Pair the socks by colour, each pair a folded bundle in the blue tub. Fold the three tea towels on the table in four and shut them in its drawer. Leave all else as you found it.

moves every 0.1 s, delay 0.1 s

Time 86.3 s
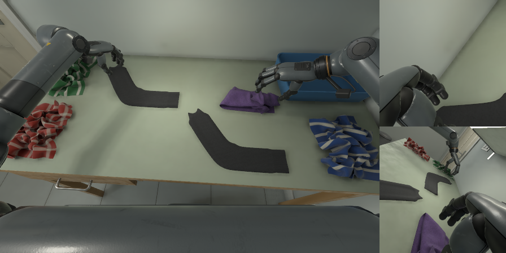C561 R563614349483598506408482534073t517502623i528591625m506592624r483592621e620576254 L423621391505599509450510414043t517483623i526424625m506423624r485423621e391580279 E500560

R465512518498500493500r500501500
R470513516498500494500
R473515515499500494500
R477518514499500494500
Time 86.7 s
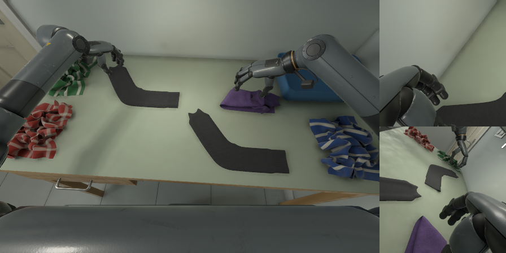C561 R552620355491600503407491534074t517501623i528592625m506592624r483592621e615579267 L423621391505599509450510414043t517483623i526424625m506423624r485423621e391580279 E500560

R480519512499501495500
R483521510499501495500
R487523508499500496500
R492521505499500497500
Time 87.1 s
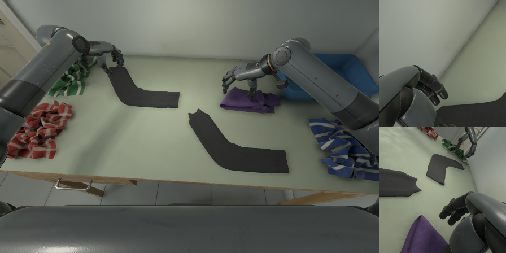C561 R545629360499600500406499535074t517501623i528592625m506592624r483592621e609582275 L423621391506599509450510414043t517483623i526424625m506423624r485423621e391580279 E500560

R497519501
R500518500
R501516499
R500511500
